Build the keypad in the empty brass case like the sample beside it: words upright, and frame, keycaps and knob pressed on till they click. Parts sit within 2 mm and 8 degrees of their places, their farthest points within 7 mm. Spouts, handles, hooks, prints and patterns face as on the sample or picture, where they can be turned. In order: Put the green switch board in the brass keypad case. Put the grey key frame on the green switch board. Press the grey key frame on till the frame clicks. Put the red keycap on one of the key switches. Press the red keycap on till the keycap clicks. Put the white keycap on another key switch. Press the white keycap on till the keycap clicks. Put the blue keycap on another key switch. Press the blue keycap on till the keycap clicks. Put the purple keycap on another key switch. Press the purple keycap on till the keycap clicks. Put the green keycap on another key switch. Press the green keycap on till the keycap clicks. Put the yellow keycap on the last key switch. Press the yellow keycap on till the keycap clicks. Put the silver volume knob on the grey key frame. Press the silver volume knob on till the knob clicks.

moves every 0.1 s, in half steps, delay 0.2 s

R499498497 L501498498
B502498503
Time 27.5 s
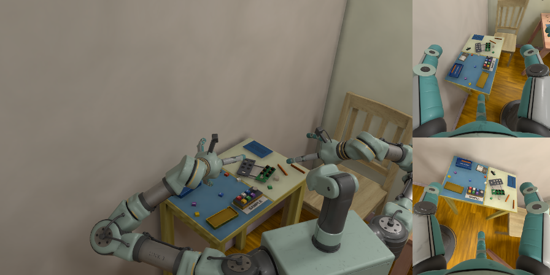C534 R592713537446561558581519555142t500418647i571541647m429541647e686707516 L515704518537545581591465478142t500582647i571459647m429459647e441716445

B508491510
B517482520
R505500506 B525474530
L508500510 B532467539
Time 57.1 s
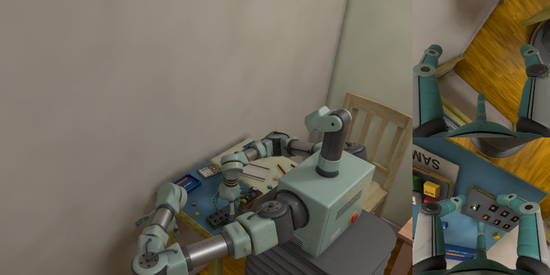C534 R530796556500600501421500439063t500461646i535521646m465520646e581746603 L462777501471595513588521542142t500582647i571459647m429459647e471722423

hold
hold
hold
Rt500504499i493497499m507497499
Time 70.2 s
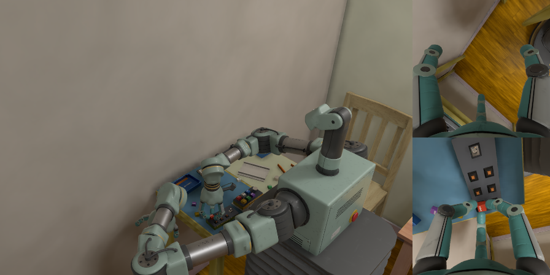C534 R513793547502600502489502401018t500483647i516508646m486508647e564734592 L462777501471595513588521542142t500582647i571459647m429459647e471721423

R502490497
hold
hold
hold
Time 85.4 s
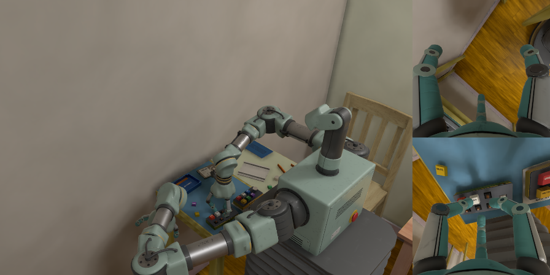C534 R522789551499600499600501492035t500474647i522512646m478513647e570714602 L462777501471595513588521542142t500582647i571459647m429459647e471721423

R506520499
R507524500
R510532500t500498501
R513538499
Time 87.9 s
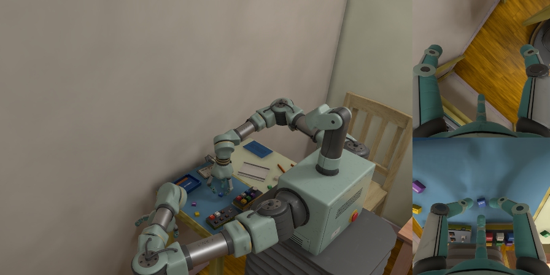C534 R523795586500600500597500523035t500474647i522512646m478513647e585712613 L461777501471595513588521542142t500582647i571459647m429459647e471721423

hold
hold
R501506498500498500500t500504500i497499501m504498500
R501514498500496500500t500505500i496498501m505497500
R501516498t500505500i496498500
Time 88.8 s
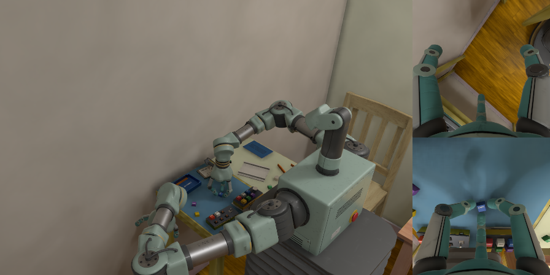C534 R523798587500600500597500525026t500479647i519511647m483510647e584714613 L462777501471595513588521542142t500582647i571459647m429459647e471721423

Rt500501500i495497499m501499499
Rt500503498i496498497m505497497
R503494499t500506497i492496495m509495495
R504482498502500501500t500505497i495497496m507496496
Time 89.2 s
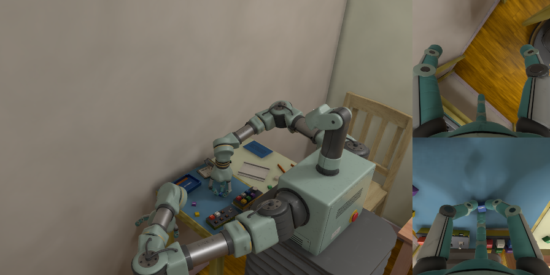C534 R523799587500600500597500525016t500484647i514508648m486508648e584715613 L462777501471595513588521542142t500582647i571459647m429459647e471721423

R503466492504502505500t500504498i496497498m505497497
R505446467505510513500m505497498
R508434435505522521500
R506442398502534518500
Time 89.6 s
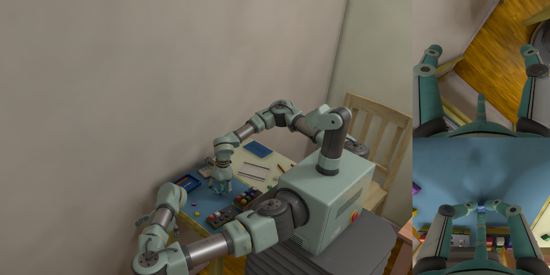C534 R523797587499600501597500525015t500484646i513508646m487507646e584713613 L462777501471595513588521542142t500582647i571459647m429459647e471721423

R506462374496542509500
R505488375492542497500i495497498m505496497
R504506394492536487500t500505498i494496497m506496497
R503518432493524486500m506495497
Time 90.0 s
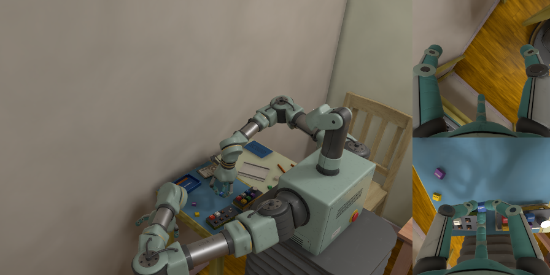C534 R523787574489599504599510511015t500484646i514508646m487508647e582709611 L462777501471595513588521542142t500582647i571459647m429459647e471721423

R503522463495512489500t500506498
hold
R504506498500502500500i494496497
hold
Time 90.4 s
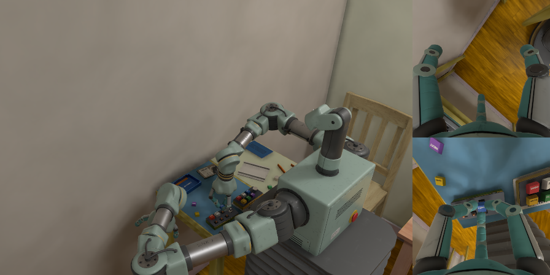C534 R523789556497600501599503490015t500484646i514508646m487507647e573713605 L461777500471595513588521542142t500582647i571459647m429459647e471721423

hold
R503498499
R503498499500498500500
R504502501497490501500
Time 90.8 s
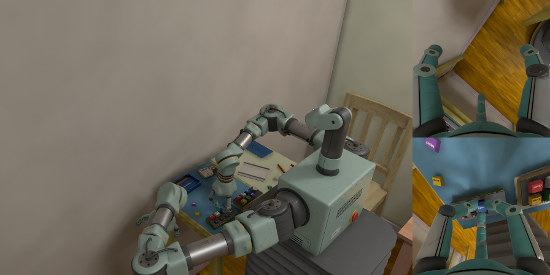C534 R524790556497600501599503489015t500484647i514508646m487507647e572714604 L462777501471595513588521542142t500582647i571459647m429459647e471721423

R504504501496482499500
R504508501
R503510499
R503510499
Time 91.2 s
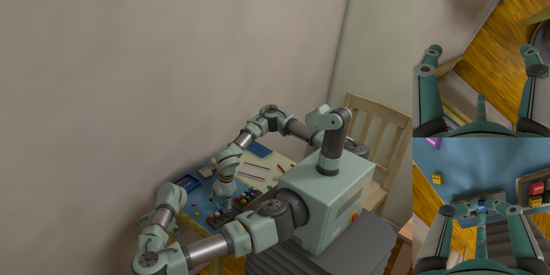C534 R524791555497600500600503494015t500484647i514508646m487507647e573714605 L462777501471595513588521542142t500582647i571459647m429459647e471721423

R503506499
R503502499
hold
hold
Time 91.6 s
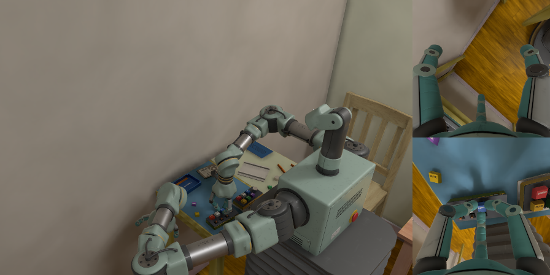C534 R524793555498600499600502497015t500484647i514508646m487507647e573715605 L462777501471595513588521542142t500582647i571459647m429459647e471721423

hold
Rt500503499i497498499m503498499
Rt500499500i499500500m501500500
R504494501t500498500i501501500m499501500
R507488500t500497500i502501500m498501500
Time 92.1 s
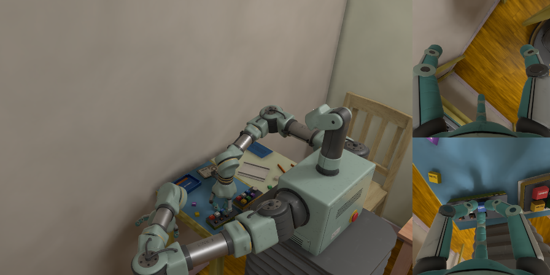C534 R524793555498600499600502497015t500484647i514508646m487507647e573716604 L462777501471595513588521542142t500582647i571459647m429459647e471721423

R510480500t500496500i504502500m496502500
R513476499t500493500i507504500m492504500
R510480500i507504500m492505500
Rt500496500
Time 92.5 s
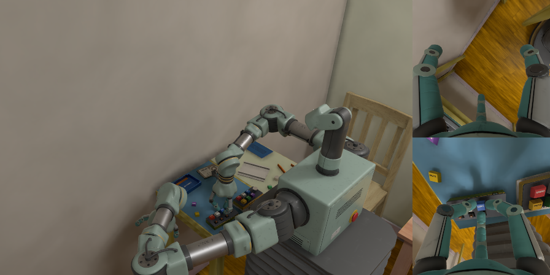C534 R524792555498600499600502497020t500480647i516509647m485508647e573715605 L462777501471595513588521542142t500582647i571459647m429459647e471721423

hold
hold
hold
R514498500501498498500
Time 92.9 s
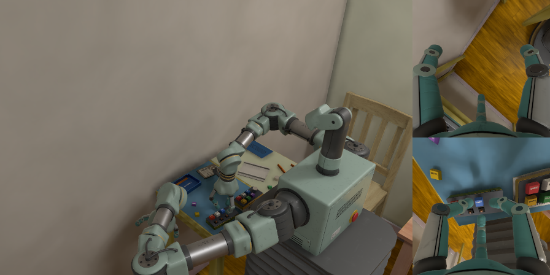C534 R525789555497600499600503497035t500475647i522513647m478513647e574713605 L462777501471595513588521542142t500582647i571459647m429459647e471721423

R527498499502498497500
R532498500502500497500
R529502500
R519508501501500498500
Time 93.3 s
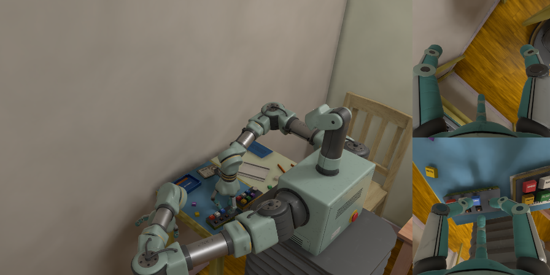C534 R528790555499600500600501498036t500474647i523513647m477513647e574713606 L462777501471595513588521542142t500582647i571459647m429459647e471721423

R510516500
R506520499
R506524499t500499500m500500499
R510532500
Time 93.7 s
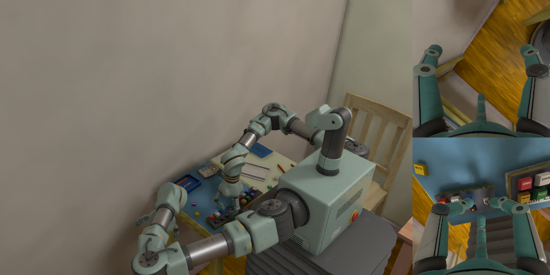C534 R531791555500600500600500497036t500475647i523513647m477513647e575713606 L462777501471595513588521542142t500582647i571459647m429459647e471721423

R513538499t500496502
R514536500
Rt500494504
Rt500492505
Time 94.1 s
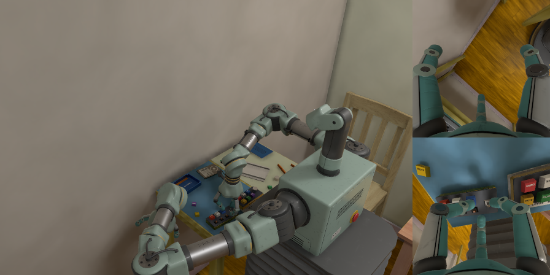C534 R530792555496600501600504497033t500478643i523513647m477513646e576715607 L462777500471595513588521542142t500582647i571459647m429459647e471721423

Rt500491506
Rt500490506
R513526499t500490507
R510498500t500489507
R507468500t500488507
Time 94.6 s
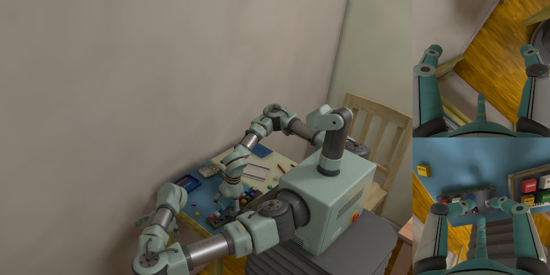C534 R530792555495600501600505497033t500478644i523513647m477513646e576715607 L462777500471595513588521542142t500582647i571459647m429459647e471721423

R495460504500496493500t500489505
R481462506502490501500t500497500
R460474516505476513500t500505497
R435484528509460526500t500507496
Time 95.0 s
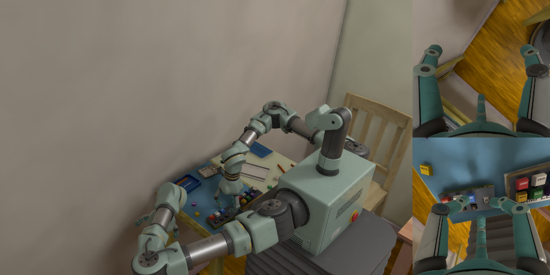C534 R530788556499600500600501498041t500467651i523513647m477513646e576712607 L462777501471595513588521542142t500582647i571459647m429459647e471721423

R407490541515446532500
R391498550517438528500t500503499
R386506551514436512500
R389518550510440490500
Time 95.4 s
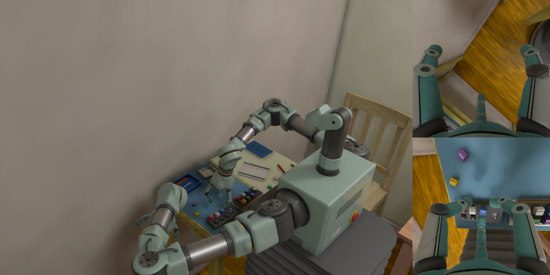C534 R516785562483599505596515525037t500473647i523513647m477513646e575708606 L462777501471595513588521542142t500582647i571459647m429459647e471721423

R409532537502450472500
R434546525496464466500
R467544514494480474500
R487532508496490485500
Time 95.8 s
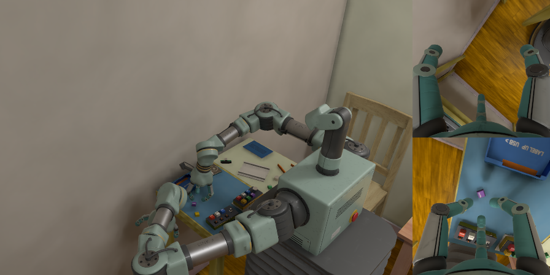C534 R497790570490599503582507557036t500474647i523513647m477513646e566708598 L462777501471595513588521542142t500582647i571459647m429459647e471721423

R501516503
R504506501
hold
hold
